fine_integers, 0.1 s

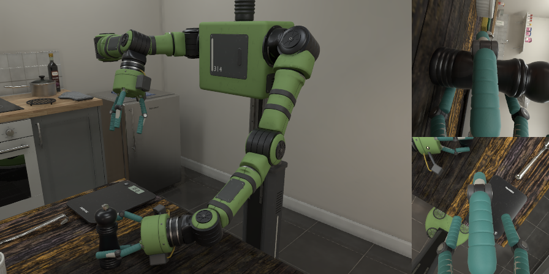R 507 -24 261, 40 22 -89, 86 -43 28, 73. L 650 104 51, 67 -72 -17, 48 25 84, 81. Camera 963 725 509, -68 -67 -31, -70 71 0
50748,-2383,26116,25204,16621,7205,7295,65042,10399,5150,13918,10559,1487,8102

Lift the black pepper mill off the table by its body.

50749,-2378,26114,25209,16624,7196,7294,65025,10416,5133,13918,10567,1489,4099
